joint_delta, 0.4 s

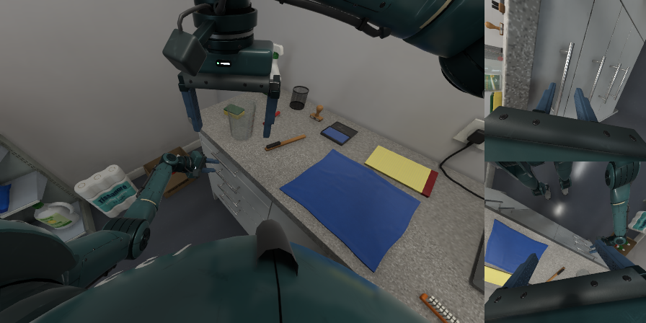R joints 109 3 -77 92 -70 103 -87, 347 63 488, 0 0 -100, 0 100 0, 110. L joints 27 12 2 52 66 -60 13, 600 209 66, 52 -65 -56, -42 38 -82, 37. Torso joints 503. Base. Head 8 48. Camera 107 11 669, 66 9 -74, 14 -99 0

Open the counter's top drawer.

L572461497347507555420499 B500500500 E501500
